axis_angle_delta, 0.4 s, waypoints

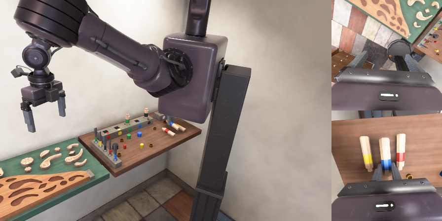R 252 -499 55, -12 7 -99, 39 92 2, 25. L 427 306 400, 0 0 -100, 0 -100 0, 110. Base. Camera -122 764 765, 28 -86 -43, -93 -36 9

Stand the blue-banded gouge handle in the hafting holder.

right position: 6.1 2.0 4.8; rotation: -0.22 -0.96 0.18 25.4; gripper: 1.3
left position: 0.0 0.0 0.0; rotation: -0.66 -0.75 0.07 0.1
